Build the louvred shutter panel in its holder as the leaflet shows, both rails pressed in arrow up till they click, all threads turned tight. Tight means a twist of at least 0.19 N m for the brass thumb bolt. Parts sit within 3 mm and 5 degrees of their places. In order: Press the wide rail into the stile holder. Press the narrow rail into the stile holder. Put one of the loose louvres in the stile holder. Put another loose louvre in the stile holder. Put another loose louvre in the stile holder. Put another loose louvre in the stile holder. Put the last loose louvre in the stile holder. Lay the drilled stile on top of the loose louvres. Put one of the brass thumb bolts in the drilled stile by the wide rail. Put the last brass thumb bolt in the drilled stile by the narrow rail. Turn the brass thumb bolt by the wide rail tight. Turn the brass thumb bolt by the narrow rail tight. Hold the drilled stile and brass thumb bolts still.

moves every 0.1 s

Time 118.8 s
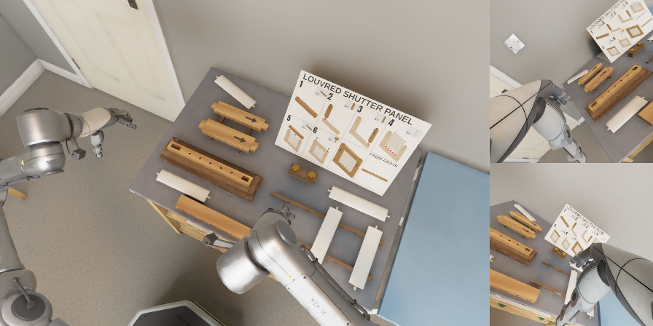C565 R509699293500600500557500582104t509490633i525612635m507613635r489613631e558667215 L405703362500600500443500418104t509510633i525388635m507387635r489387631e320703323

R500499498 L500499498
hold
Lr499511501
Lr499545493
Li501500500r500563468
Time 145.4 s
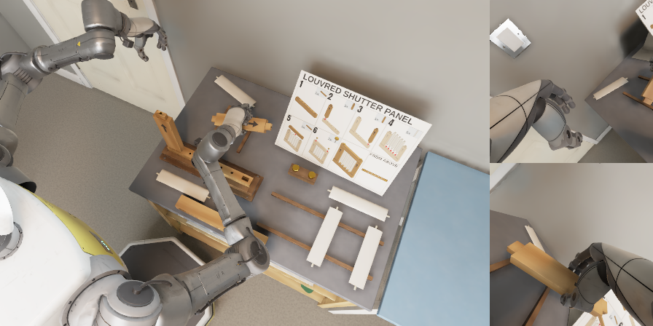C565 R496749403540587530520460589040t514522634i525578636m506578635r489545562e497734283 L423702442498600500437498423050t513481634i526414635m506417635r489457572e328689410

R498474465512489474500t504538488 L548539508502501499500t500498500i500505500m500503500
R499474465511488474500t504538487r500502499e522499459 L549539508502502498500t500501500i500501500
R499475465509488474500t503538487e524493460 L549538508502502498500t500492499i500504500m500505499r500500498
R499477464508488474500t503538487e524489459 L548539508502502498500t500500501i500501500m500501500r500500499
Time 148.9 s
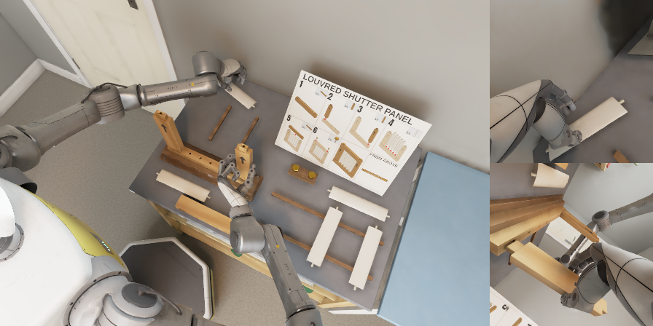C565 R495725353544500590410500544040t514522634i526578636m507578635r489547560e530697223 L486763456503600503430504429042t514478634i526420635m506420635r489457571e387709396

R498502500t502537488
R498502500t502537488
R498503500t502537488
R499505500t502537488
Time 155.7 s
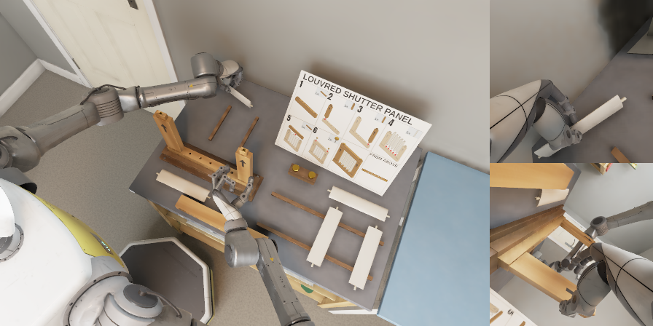C565 R491731345544500590410500544064t512511634i525591636m507591635r489544571e528698218 L485764455503600503430505428010t514478634i522453627m506451623r489457571e386711396

hold
R501501492500501500500t500503500i500499500m500498500 Lt501492500i504482509m501484512
R504503485499504500500t501506500i500495500m500494500 Lt502489500i504485509m501487512
R510506482496510500500t501509500i500492500m500491500 Lt502489500i503490506
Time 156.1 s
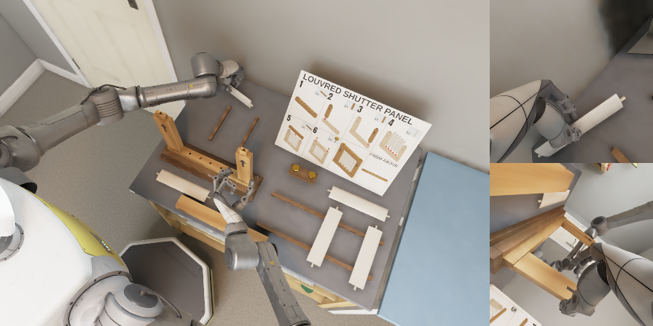C565 R492732342546501589411500546060t512513634i525589636m507589635r489544571e527697214 L485764455503600503430505428017t515472634i525440634m506439633r489457571e386711396

R516509481493517500500t501505500i500494500m500495500e482518475 Lt501492500i501502501m501501502
R523512481490523501500t501504500i500495500m500495500e483519482 Lt501493500i500505500m500504500
R529515484487527501500t500503500i500496500m500496500e490516495 L498498500t501494500i500505500m500504500
R532518487484528501500e499511509 L498497500t501495500i500505500m500505500
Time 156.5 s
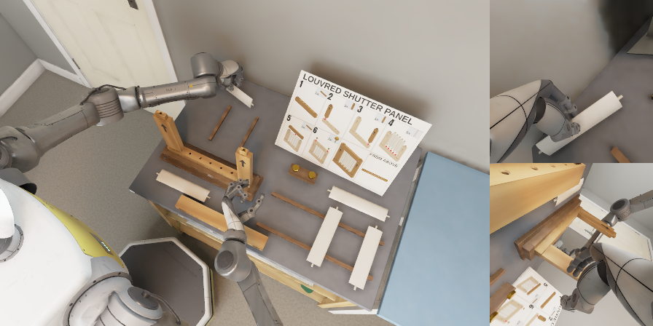C565 R504737334571514569430507571046t514520634i525581636m507581635r489544571e521703207 L485763455503600503430505428006t516464634i526442636m507441635r489457571e386711396

R533518489481527501500t500507499i500496499m500497499r500500499e506506520 L499495500t500498499i499502499m501500500
R533516490478525502500t500500501i500499500m500499500r500500501 L499490497t501492497i498504498m500502498r500500499
R533515491476524503500t500501500i500499500m500499500r500500501 L498482493501502501500t501485495i498506497m499505497r500500497
R532513492475521506500t500498500i500501500m500501500r500500501 L496472488502506503500t502483494i498507497m499508496e490490510
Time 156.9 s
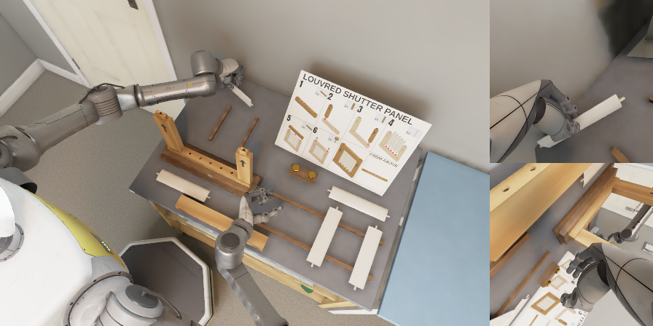C565 R518745329588530537455527585040t514522634i525579635m507579635r489544571e525704216 L485761454503600503430505429004t516462634i525443635m507442635r489457571e384710397

R531511493474518508500m500501500 L493464483504511504500t501484495i498508497r500500497e485486514
R531510494473516511500 L490457476507516505500t501484495r500500497e481486515
R531509494473513515500 L487454471509518506500t501484495r500500497e479484516
R531507493474509520500 L486455466511520507500t501485495i498509497r500499497
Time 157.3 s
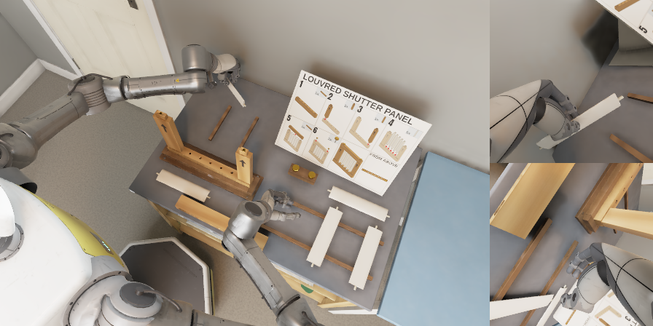C565 R535752323586551495470558576042t514522634i525579635m507580635r489544572e532696230 L481742445498599515416506446002t517461634i525443635m507442635r489457566e375705404

R531505492477505524500 L485458462512521506500t501485495r500499497
R530504490482501528500 L486462458513520505500t501485495r500499497
R529503489488498531500 L487467455514520505500t501484495r500499497
R528502487495495533500 L488472452516520504500t501484494
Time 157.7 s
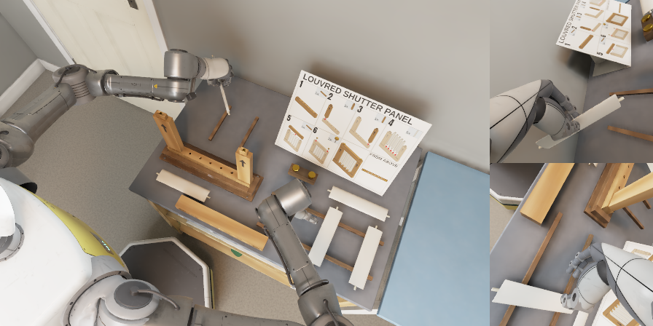C565 R547756318560576475447561559042t514521634i525579635m507580635r489544572e537681233 L476725428499593536403508476002t517461634i525443636m507443635r489455562e366699408

R527501486501493533500 L489477450517520502500t501484494r500499498
R525500485507492532500 L491483448518519501500t501484494r500499498
R522501484511491530500 L493489447520518500500t500485495r500499499
R518502485512492525500 L495495445521517498500t500485495e503508496
